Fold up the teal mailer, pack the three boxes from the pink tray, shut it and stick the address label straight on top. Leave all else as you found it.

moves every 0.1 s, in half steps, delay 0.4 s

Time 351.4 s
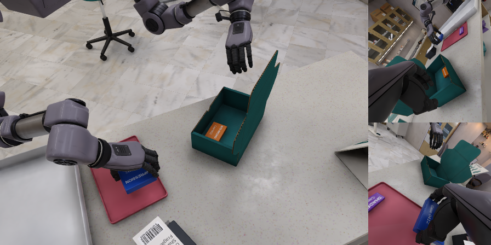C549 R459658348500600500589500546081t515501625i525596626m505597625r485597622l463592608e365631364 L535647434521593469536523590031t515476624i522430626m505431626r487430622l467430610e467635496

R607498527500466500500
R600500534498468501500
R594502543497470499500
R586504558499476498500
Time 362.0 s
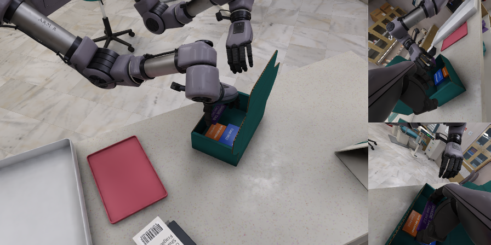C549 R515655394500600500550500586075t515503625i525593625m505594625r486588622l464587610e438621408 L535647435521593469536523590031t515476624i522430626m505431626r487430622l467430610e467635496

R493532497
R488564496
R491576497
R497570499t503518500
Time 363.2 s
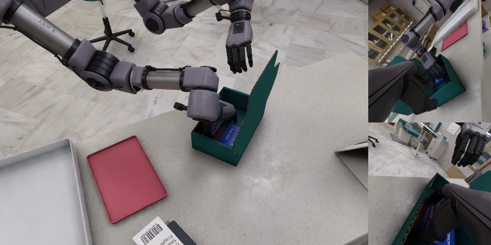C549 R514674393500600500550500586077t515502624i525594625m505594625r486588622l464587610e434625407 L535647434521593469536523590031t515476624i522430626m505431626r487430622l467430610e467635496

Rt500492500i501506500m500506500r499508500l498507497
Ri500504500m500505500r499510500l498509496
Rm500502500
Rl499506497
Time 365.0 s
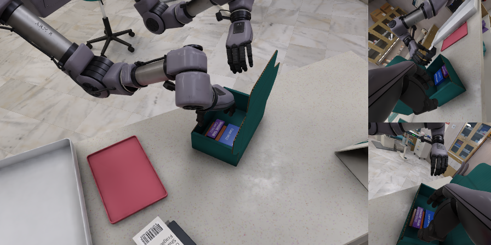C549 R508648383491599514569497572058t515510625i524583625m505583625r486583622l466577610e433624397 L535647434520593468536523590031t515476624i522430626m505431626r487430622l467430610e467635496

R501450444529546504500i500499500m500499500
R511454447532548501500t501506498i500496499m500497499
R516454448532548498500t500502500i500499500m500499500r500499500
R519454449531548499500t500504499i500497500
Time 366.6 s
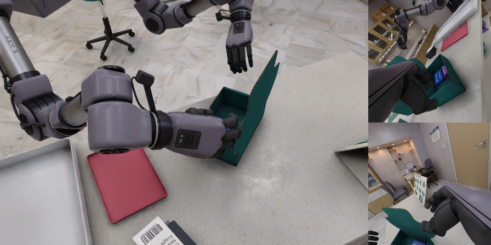C549 R511606342538556574589500454030t515524625i522569625m505569625r487569622l467570609e412619359 L535647434520593468536523590031t515476624i522430626m505431626r487430622l467430610e467635496

R559508552
R544516552
R532522548
R532526548
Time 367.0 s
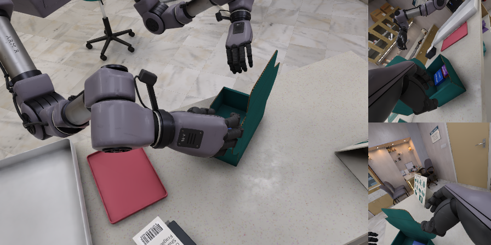C549 R515606345539556573589500454030t515524625i522569625m505569625r487569622l467570609e418619364 L535647434520593468536523590031t515476624i522430626m505431626r487430622l467430610e467635496

R533526550
R533524550
R530524549
R528524546t500503500i500498500m500499500r500498500l500498500
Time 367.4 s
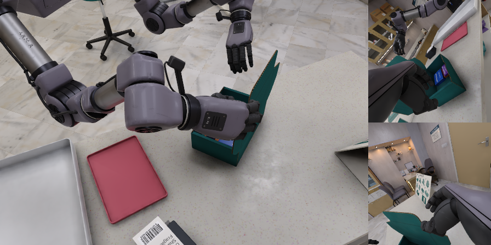C549 R524609355539556573588500453030t515524625i522569625m505569625r487569622l467570609e424621373 L535647434520593469536523590031t515476624i522430626m505431626r487430622l467430610e467635496

R519516528t500506500i499495500m500495500r500495500l501495500
R508506512t500506500i499495500r500495500
Rt500506500i499494500m500495500r500495500l501495500
Rt500505500i499494500m500495500r500495500l501495500
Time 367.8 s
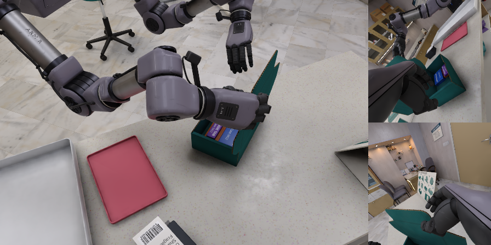C549 R531614366539556573588500453030t515524625i522569625m505569625r487569622l467570609e429623383 L535647434521593469536523590031t515476624i522430626m505431626r487430622l467430610e467635496

Rt500505500i499494500m500495500r500495500l501495500
Rt500505500i499494500m500495500r500494500l501495500
Rt500505500i499494500m500495500r501494500l501495500
Rt500506500i499494500m500495500r501494500l501495500
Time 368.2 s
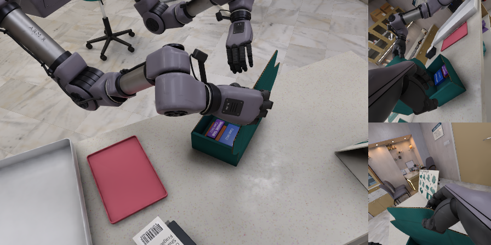C549 R534616369539556573588500453017t515531625i522563626m505563625r488563622l468564609e430623387 L535647434520593468536523590031t515476624i522430626m505431626r487430622l467430610e467635496

Rt500506500i499494500m500495500r501494500l501495500
Rt500502499i500498499m500495500l501495500
R500500500t500507498i500495498m500499499r500497499l501494500
Rt501515495i499492497m500499499r500497499l501495500
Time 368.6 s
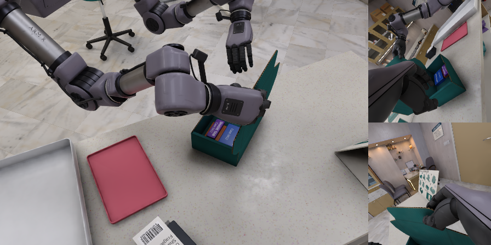C549 R534616369539556573588500453005t515537625i521556626m505558625r488557622l469559609e430623387 L535647434521593469536523590031t515476624i522430626m505431626r487430622l467430610e467635496

Rt502522491i499489496m500498498r500497499
Rt503522491i499488495m500496498r500496498
R498500501499502498500t503522491i499487495m500495498l500499500
R492500506491502487500
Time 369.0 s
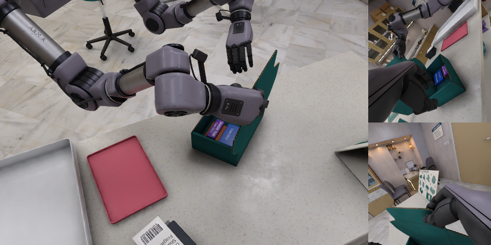C549 R534616369539556573588500453000t515538625i521553626m505553626r489552622l471552610e430623387 L535647434521593469536523590031t515476624i522430626m505431626r487430622l467430610e467635496

R485502510485500474500
R481504511482500469500
R479504512481500467500
R480506513481500467500i499485494r500498499
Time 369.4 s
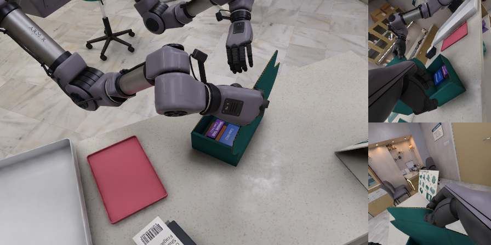C549 R533616369541556572588498452000t515540625i521553626m505553625r489552622l472549610e429625388 L535647434521593468536523590031t515476624i522430626m505431626r487430622l467430610e467635496

R482506512481500467500
R483510511481500467500
R483512511481500467500
R483514511479498468500
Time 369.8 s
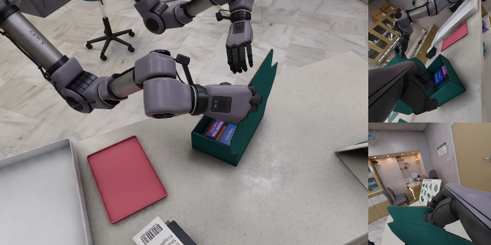C549 R530617371554555564584471454000t515541624i521554627m505553625r489551621l472549610e420632393 L535647434520593468536523590031t515476624i522430626m505431626r487430622l467430610e467635496

R485516510479498468500t501519492i499483493m500497498
R487518509481500467500
R488520511481500467500
R489522509479500468500
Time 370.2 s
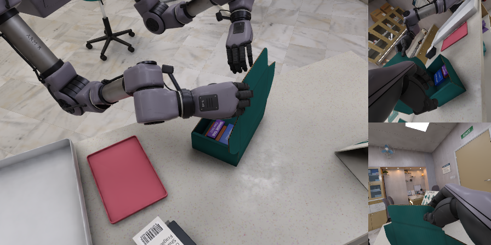C549 R527617373565550557575448459000t516542624i521556627m505553625r489550621l472549610e413637395 L535647434520593468536523590031t515476624i522430626m505431626r487430622l467430610e467635496

R491526508479500468500t499517493
R493528507481498467500
R493528507481498467500
R494528506479500468500
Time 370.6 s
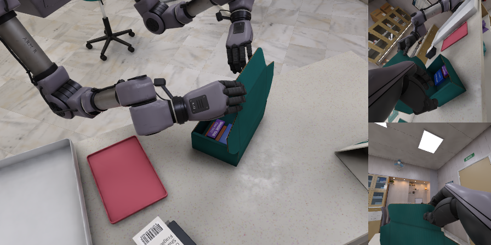C549 R524619375577539550558424471000t518543624i521557627m505553625r489550621l472549610e404640395 L535647434520593468536523590031t515476624i522430626m505431626r487430622l467430610e467635496

R499530506480500470500t498515494m500494498r500498499
R501530504479500468500
R499530503479500468500i498478491m500494497
R501528502481500467500
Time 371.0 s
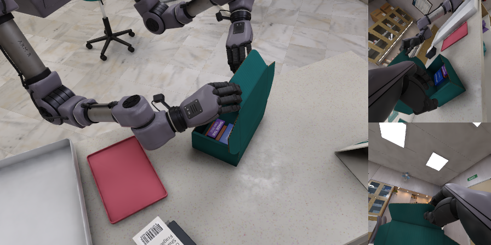C549 R522622376585526545537409483000t517544624i521558627m505554625r489550621l472549610e400640389 L535647434520593468536523590031t515476624i522430626m505431626r487430622l467430610e467635496

R503528501481498467500i498481492
R504528499480498470500
R504526499481500472500
R503518501489500481500
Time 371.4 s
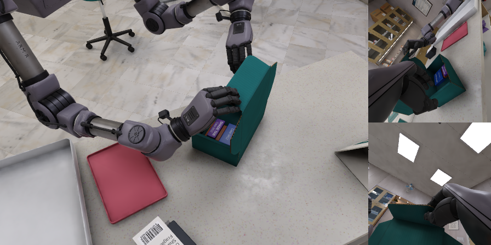C549 R522626376590512542514401498000t516543624i521556627m505554625r489552622l472549610e404637384 L535647434521593469536523590031t515476624i522430626m505431626r487430622l467430610e467635496

Ri499483493r501494497
R501508502
hold
hold
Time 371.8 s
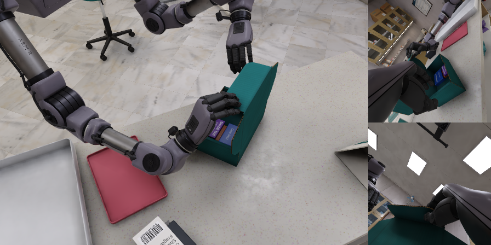C549 R523629376591497541492401511000t515542624i521555626m505555625r489553622l472549610e412632380 L535647434521593469536523590031t515476624i522430626m505431626r487430622l467430610e467635496

Rt500513495i499487495m500496498r500495498
Rt500504499i500496499m500499500r500498499
Rt500499500i500501500m500501500r500501500
Rl500501500
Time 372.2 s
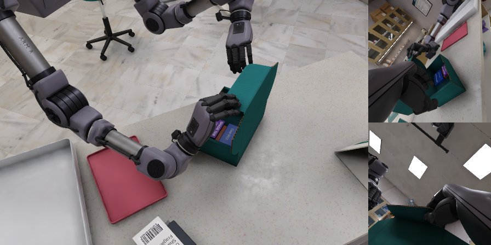C549 R523629376591496541490401512000t515542624i521555626m505555625r489553622l472549610e413632380 L535647434521593468536523590031t515476624i522430626m505431626r487430622l467430610e467635496

Rt500499500l500502500
Rt500499500i500500499m500500499r500500499
Rt500497500i500502499m500502499r500502499l499504500
Rt500493500i501505499m500506500r500505500l498508500
Rt500490500i501508498m500510500r499509500l497513501
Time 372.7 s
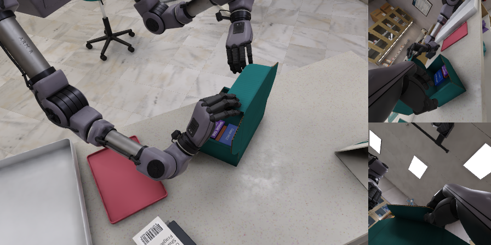C549 R523630376591496541490401512002t515541625i521558627m505557626r488556622l472549610e413632380 L535647434520593468536523590031t515476624i522430626m505431626r487430622l467430610e467635496

Rt500489500i501509498m500512499r499509499l497514500
R500502500t500488500i501510498m500513499r499510499l497513500
Rt500490500i501508498m500507500r499508500
Rt500494500m500502501l499506500
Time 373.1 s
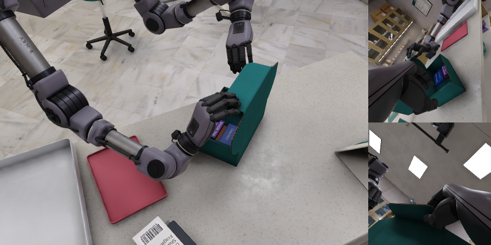C549 R523630376591496541490401512012t515536625i522564626m505562625r488560622l470556610e413632380 L535647434521593468536523590031t515476624i522430626m505431626r487430622l467430610e467635496

Rm500498501
Ri500497500
Ri500495501m500498500
R498500501i499494501
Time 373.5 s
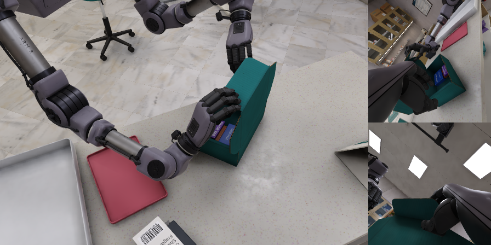C549 R523630376591496541491401511037t515524625i523577624m505575625r487571621l467570610e413632380 L535647434521593469536523590031t515476624i522430626m505431626r487430622l467430610e467635496

R497500499i499493501
R496500498501500504500t500498500i500495501m500502500r500502500l500502500
R490492492512500521500
R483484485522500536500i500496500
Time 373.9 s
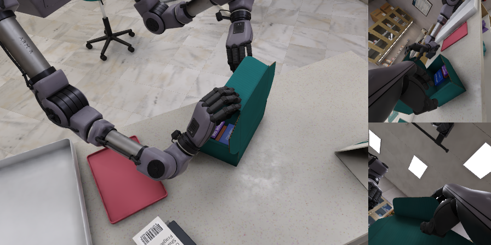C549 R523630376591496542491401511039t515521625i523578625m505573626r487573621l467573610e413632380 L535647434521593468536523590031t515476624i522430626m505431626r487430622l467430610e467635496

R473478474523500538500i500496499
R467476464519500533500
R467476462518502527500
R468476463514500529500t500499500i500500499m500501500r500501500l500501500 L502500499499502498500t500501500i500498500m500498500r500498500l500498500
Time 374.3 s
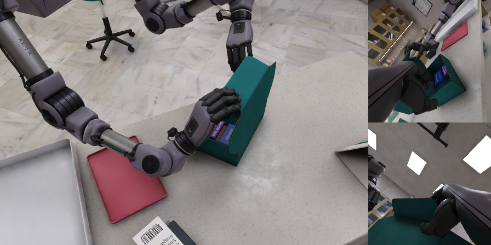C549 R522629375591503542501400506040t515520625i523575626m505574626r487574621l466574610e409634380 L536647434521593468536523590031t515476624i522430626m505431626r487430622l467430610e467635496

R478482471499492534500t500497500i500503500m500502500r500503500l499503500 L507496500498508494500t500505500i500495500m500495500r500495500l499495500
R491486475483482540500i500505501 L514490500495514489500t500507500i501493500m500493500r499493500l499493500
R499490477474478544500 L521488498494516487500
R497494478472478545500 L521490498494518487500
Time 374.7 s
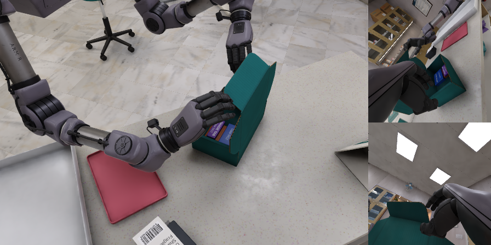C549 R514625367587521544528404491039t515519625i523572625m505575626r487575621l466575610e393638378 L535647434521592468537523590031t515476624i523430626m505430626r487430622l467429610e467635496

R493498478473478547500 L518490498495518489500
R492498481473478547500 L516490499495518489500
R495498482473478547500 L519488499494518487500
R496502483473476547500 L519490499494518487500
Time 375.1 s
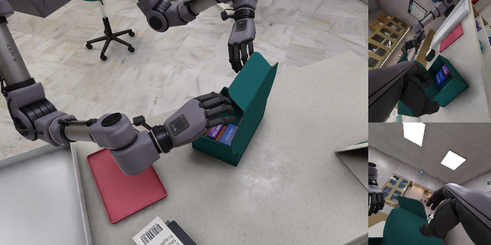C549 R512624362568554549556418512045t515517625i523577626m505576626r487577621l466578610e396633370 L539644434525589462549523584045t514483624i523423626m505423626r487423622l466423610e471632497

R496504483472476545500 L519492499494518487500
R499506484470476542500 L519492499492518488500
R498504489472474519500 L520490501493516490500
R497502495471470493500 L520490501495518489500
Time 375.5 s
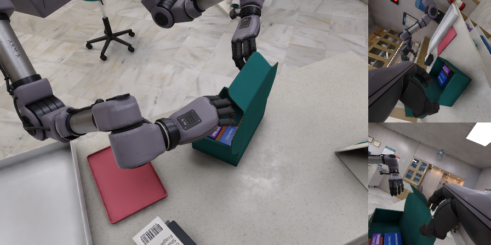C549 R509625358537581545576446536045t515517625i523577626m505576626r487577621l466578610e410625366 L543642433527585455562521576045t514483624i523423626m505423626r487423622l466422610e476629498

R493504497471466474500 L517490501494518487500
R495504496471466467500 L519492499494518487500
R498508497473466463500 L520492501494518487500
R499510496473466463500 L521490498494518487500
